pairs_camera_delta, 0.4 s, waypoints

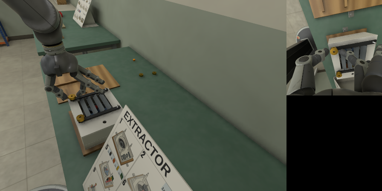R -284 -7 614, -1 77 64, 95 -19 25, 32, tips 0 -29 176, 30 124 157, 0 27 178, -30 118 163. Base. Camera 511, 5 -78 -63

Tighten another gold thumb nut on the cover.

position x=+0 y=+0 z=-1 rotation rx=+2.6 ry=-38.2 rz=-30.8 grip=+1 thumb thumb_x=+0 thumb_y=+1 thumb_z=+0 index index_x=+0 index_y=+0 index_z=+0 middle middle_x=+0 middle_y=-1 middle_z=+0 ring ring_x=+0 ring_y=+7 ring_z=-5 | base forward=+0 left=+0 turn_left=+0.0
